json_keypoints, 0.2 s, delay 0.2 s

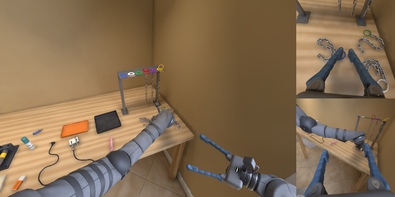R 430 -121 219, 45 88 -13, 86 -39 33, 124. L 766 90 38, 66 28 -70, 39 -92 -1, 18. Camera 106 17 702, 79 16 -59, 20 -98 0
{"right": {"points": [376.2, -226.7, 233.6, 368.5, -92.4, 195.1, 492.3, -149.0, 242.0]}, "left": {"points": [687.5, 55.7, 121.9, 773.7, 72.1, 37.9, 758.8, 107.2, 38.1]}}

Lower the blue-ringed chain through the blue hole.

{"right": {"points": [376.3, -226.7, 233.6, 368.5, -92.4, 195.2, 492.3, -148.9, 242.1]}, "left": {"points": [690.9, 58.5, 101.9, 776.6, 73.0, 17.0, 762.3, 108.3, 17.1]}}
